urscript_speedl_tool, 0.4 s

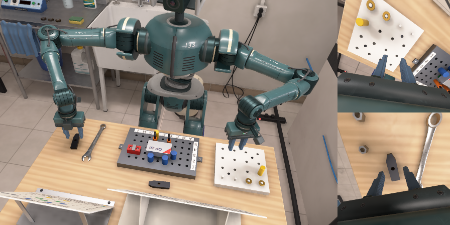R -365 849 741, 0 100 -1, 100 0 5, 47. L 295 764 633, -1 100 0, -99 -1 -15, 32. Base. Camera 874, 3 68 73, 100 -5 0

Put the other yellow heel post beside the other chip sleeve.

speedl(in_tool([0.000, 0.000, 0.000, 0.00, 0.00, 0.00]), a=5) # right
rq_move(147) # right
speedl(in_tool([0.115, -0.198, 0.059, 0.02, 0.00, -0.19]), a=5) # left
rq_move(174) # left
set_base([0.000, 0.000, 0.000])
